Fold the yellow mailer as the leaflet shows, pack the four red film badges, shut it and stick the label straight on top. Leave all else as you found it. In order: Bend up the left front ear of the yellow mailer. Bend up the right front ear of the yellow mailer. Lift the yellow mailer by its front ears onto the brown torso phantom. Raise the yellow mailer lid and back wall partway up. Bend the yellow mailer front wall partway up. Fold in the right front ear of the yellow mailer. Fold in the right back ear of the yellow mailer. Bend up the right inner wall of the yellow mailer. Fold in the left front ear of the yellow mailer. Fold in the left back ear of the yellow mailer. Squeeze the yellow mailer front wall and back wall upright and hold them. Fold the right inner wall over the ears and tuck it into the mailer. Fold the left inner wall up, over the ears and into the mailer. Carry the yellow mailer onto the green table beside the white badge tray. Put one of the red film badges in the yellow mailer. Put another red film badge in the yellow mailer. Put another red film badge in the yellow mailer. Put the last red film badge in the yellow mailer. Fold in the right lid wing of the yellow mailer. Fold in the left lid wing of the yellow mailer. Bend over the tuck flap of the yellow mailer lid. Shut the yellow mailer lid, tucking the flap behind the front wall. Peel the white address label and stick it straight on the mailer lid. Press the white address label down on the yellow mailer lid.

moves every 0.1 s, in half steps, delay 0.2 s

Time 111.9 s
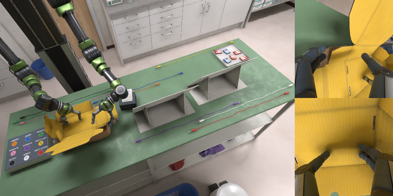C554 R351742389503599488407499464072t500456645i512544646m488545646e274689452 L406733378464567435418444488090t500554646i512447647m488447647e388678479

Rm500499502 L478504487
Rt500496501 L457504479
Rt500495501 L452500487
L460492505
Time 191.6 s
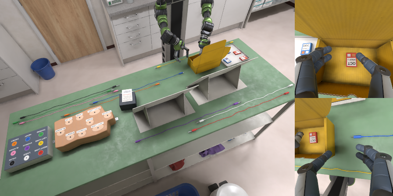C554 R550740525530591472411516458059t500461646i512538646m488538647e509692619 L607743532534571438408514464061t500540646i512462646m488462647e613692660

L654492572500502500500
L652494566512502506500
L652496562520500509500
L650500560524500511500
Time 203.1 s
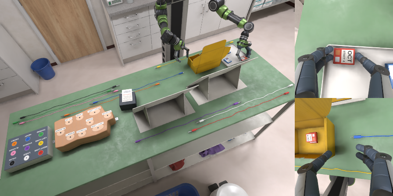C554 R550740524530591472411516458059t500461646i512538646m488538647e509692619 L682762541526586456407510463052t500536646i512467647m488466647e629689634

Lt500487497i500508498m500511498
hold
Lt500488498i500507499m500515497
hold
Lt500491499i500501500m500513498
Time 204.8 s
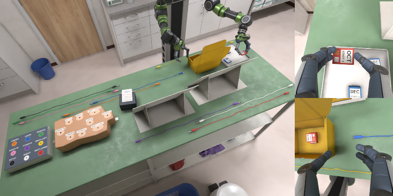C554 R550740525530591472411516458059t500461646i512538646m488538647e509692619 L670744541531580449408512463046t500533645i512474646m488465647e618692645

L332492517476504487500t500495499
L334498511478504489500t500496499i500498500m500508499
L340500495482504491500
L343502476488504494500m500510499
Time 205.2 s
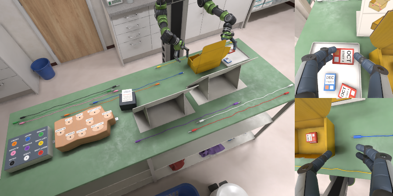C554 R550740525530591472411516458059t500461646i512538646m488538647e509692619 L643741543536570438408514463047t500533645i512473646m488465647e608692664

L345504454498502500500t500493499i500501499m500511498
L344506438506500506500t500492499i500503499m500512498
L354508432512500510500t500491499
L370518438516498512500
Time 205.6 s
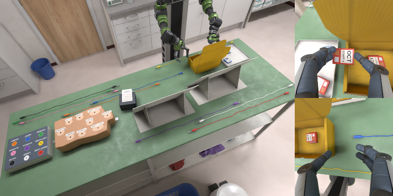C554 R550740525530591472411516458059t500461646i512538646m488538647e509692619 L617741536537567436408515463046t500533645i512474645m488466647e613692664

L403542453531496519500t500493499m500510499
L435566470543494527500t500494499i500499501
L466570485539496523500t500495499i500498501m500509499
L486560494
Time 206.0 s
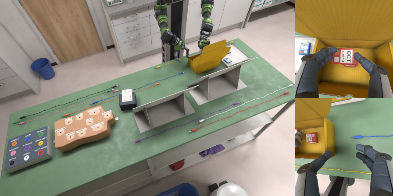C554 R550740524530591472411516458059t500461646i512538646m488538647e509692619 L599748527531579448408512463046t500533645i512475645m488465647e612692648

L496538500t500496499i500498500m500508498
hold
L502504504500500502500
Lt500494499i500501500m500511498
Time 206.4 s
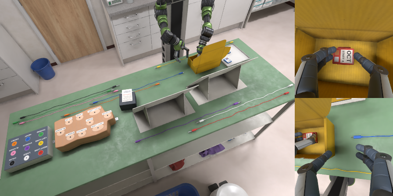C554 R550740524530591472411516458059t500461646i512538646m488538647e509692619 L597756527527586456407510463047t500534645i512473646m488465647e611692642

Lt500491498i500503499m500512498
Lt500490498i500504499m500513498
Lt500495499i500501500m500507499
Lt500501500i500498501m500501500
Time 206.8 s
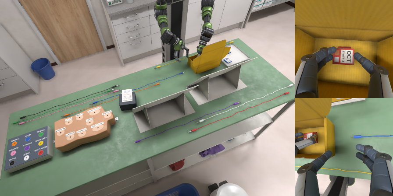C554 R550740524530591472411516458059t500461646i512538646m488538647e509692619 L597756527526586456407510463046t500533645i512475645m488465647e611692642

Lt500502500i500496501m500499500
Lt500504500i500495500m500497500
Lt500504500i500494500m500496500
Lt500505500i500491500m500496500
Lt500503501i500492501m500499500
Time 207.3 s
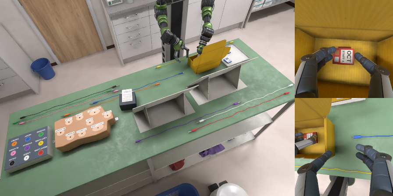C554 R550740524530591472411516458059t500461646i512538646m488538647e509692619 L597756527526586456407510463052t500536645i512471646m488463647e611692642

hold
L500494502i500497500
L500482502i500498500
L502460504492502494500
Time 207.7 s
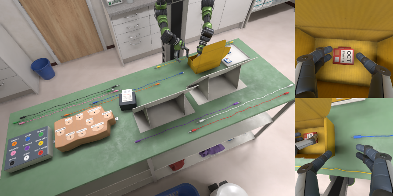C554 R550740524530591472411516458059t500461646i512538646m488538647e509692619 L597756527526586456407510463061t500540646i512463647m488461647e611692642

L508434508476504485500
L527426519463504479500
L557436530463504479500
L593456545469504483500
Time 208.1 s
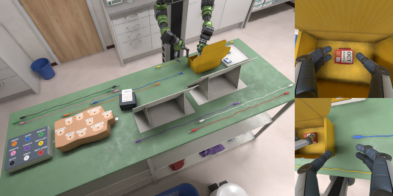C554 R550740524530591472411516458059t500461646i512538646m488538647e509692619 L598749527529581450407511464061t500540646i512462647m488461647e612692648

L628472560476504487500
L640484572484504490500
L636492582494508494500
L609494601508514500500
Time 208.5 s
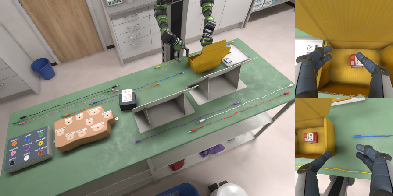C554 R550740525530591472411516458059t500461646i512538646m488538647e509692619 L614742534535569436408514464061t500540646i512462647m488461647e613692664

L576496628524524507500
L546520639538532513500
L532564627544536517500
L521582593538530515500
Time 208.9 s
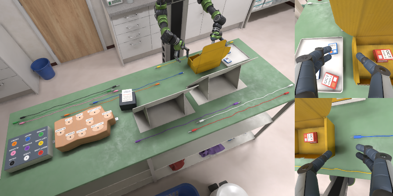C554 R550740524530591472411516458059t500461646i512538646m488538647e509692619 L631741551528573437405514474061t500540646i512462647m488461647e605690674

L514564554526518511500
L505532524
hold
hold
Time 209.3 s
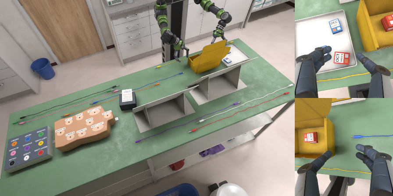C554 R550740524530591472411516458059t500461646i512538646m488538647e509692619 L634752566513585449401510491061t500540646i512462647m488461647e602690670

hold
hold
hold
L506524502
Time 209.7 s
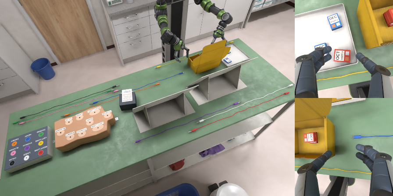C554 R550740525530591472411516458059t500461646i512538646m488538647e509692619 L634753567512586450401510492061t500540646i512462647m488461647e602690670

L512548504500496500500
L510556504
L506546504
L502528504
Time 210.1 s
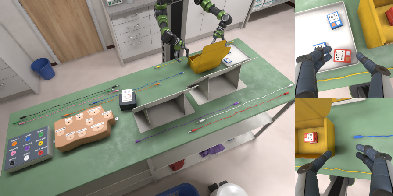C554 R550740524530591472411516458059t500461646i512538646m488538647e509692619 L635757567513586451401510491061t500540646i512462647m488461647e603690669

hold
hold
hold
Lt500496500i500504500m500504500
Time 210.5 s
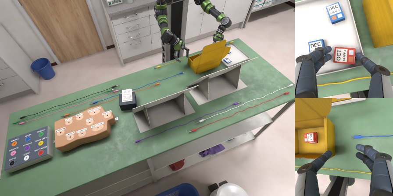C554 R550740524530591472411516458059t500461646i512538646m488538647e509692619 L636762567513586451401509490060t500539646i512462647m488461647e603691668

Lt500495500i500505500m500505500
Li500505500m500505500
Lt500495500i500505500m500505500
Lt500495499m500504499
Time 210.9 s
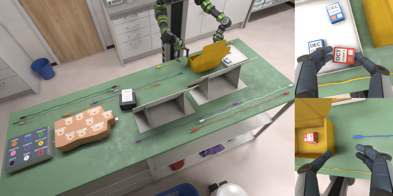C554 R550740524530591472411516458059t500461646i512538646m488538647e509692619 L636762567513586451401509490054t500536646i512466647m488465647e603691668

Lt500490498i500506499m500507499
Lt500486497i500508498m500510498
Lt500488497m500511498
Lt500487498i500506499m500515498
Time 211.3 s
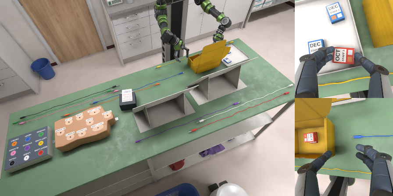C554 R550740524530591472411516458059t500461646i512538646m488538647e509692619 L636762567513586451401509490047t500533645i512472646m488465647e603691668

Lt500490498i500503500m500513498
Lt500492499i500501500
Lt500494499i500498500m500512498
Lt500496500i500496501m500510499
L500486502t500498500i500495501m500508499
L498462502
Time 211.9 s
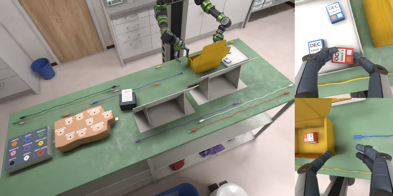C554 R550740524530591472411516458059t500461646i512538646m488538647e509692619 L636762567513586451401510490044t500531645i512476645m488464647e603691668

L496426492494496496500m500509499
L489390476484490492500t500495499i500501500m500511499
L480388445474480489500t500493499i500502500m500512499
L471414407462472485500t500492498m500511498
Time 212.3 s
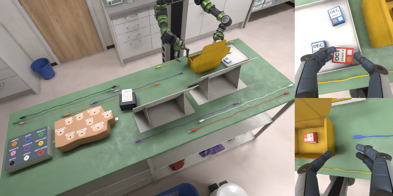C554 R550740524530591472411516458059t500461646i512538646m488538647e509692619 L636755566515585450401511489048t500533645i512472646m488464647e602690671

L457452381460470485500
L438480374462470485500t500493499m500509499
L409492383474476491500t500495500i500499500
L377496397490486498500m500509499
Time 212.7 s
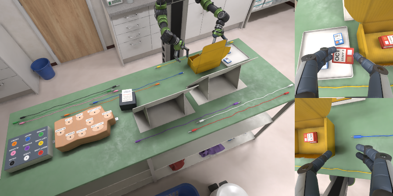C554 R550739525530591472411516458059t500461646i512538646m488538647e509692619 L631742551530573438405515472046t500532645i512474646m488464647e608690672

L357496414502494506500t500496499
L354498428510498510500t500496499i500499500m500508499
L376514444522496515500t500497499i500498500
L409544461539494525500t500496499i500499500m500509498
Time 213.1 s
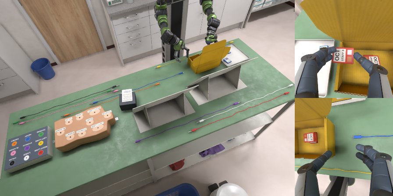C554 R550740524530591472411516458059t500461646i512538646m488538647e509692619 L612741534537569437408515463047t500533645i512473646m488464647e613692659

L447564476543494527500t500494499i500501500m500510498
L476566489533496519500t500492499i500503500m500511498
L492550498t500490498m500511498
Lt500491498
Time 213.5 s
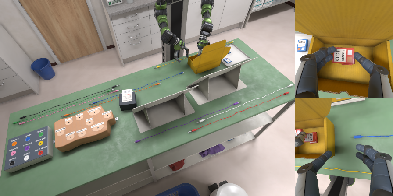C554 R549740524530591472411516458059t500461646i512538646m488538647e509692619 L598749527529583453408511462047t500533645i512472646m488465647e611692644

Lt500493499m500510499
Lt500494499i500499500m500509499
Lt500496500i500498500m500509499
Lm500508499
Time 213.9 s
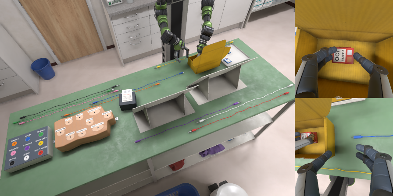C554 R550740524530591472411516458059t500461646i512538646m488538647e509692619 L597753527527586457408510462046t500532645i512475646m488464647e611692642

L500500500t500497500m500506499
Lt500498500i500501500m500502500
Lt500500499i500501500m500499500
Lt500502499i500499500m500498500
